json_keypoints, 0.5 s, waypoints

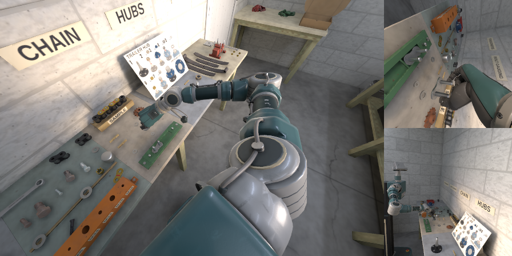R 529 -144 119, 63 11 -77, -16 99 1, 29, tips 15 17 124, 15 76 125, 7 45 63, -10 42 56, -22 42 51. Base. Camera 105 -53 637, 40 -37 -84, -68 -73 0
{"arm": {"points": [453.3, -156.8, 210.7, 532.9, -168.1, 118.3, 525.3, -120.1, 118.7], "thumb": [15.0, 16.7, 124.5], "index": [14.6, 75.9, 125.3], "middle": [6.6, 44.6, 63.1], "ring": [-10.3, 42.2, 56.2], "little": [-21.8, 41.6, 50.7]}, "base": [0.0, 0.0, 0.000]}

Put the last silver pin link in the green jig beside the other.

{"arm": {"points": [382.6, -212.8, 173.3, 461.0, -207.9, 81.0, 452.1, -175.6, 81.3], "thumb": [15.9, 35.2, 120.5], "index": [16.8, 57.5, 121.6], "ring": [-10.1, 42.0, 56.5], "little": [-21.1, 40.8, 51.3]}, "base": [-0.1, 0.1, 0.000]}
